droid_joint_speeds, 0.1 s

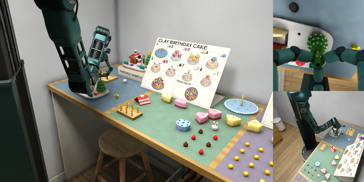R joints -58 12 121 28 -101 146, 240 337 93, 3 0 -100, 25 -97 1, 23, tips 0 -21 136, 16 9 136, -17 10 136. Torso joints 644. Base. Camera 100 -760 498, 27 87 -41, 96 -29 0

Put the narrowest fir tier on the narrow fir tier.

[0.00, -0.11, -0.09, -0.02, 0.18, -0.09, 0.87, 0.000, 0.000, 0.000, 0.000, 0.000, 0.000, 0.000, 0.000, 0.000, 0.000, 0.000, 0.000, 0.00]
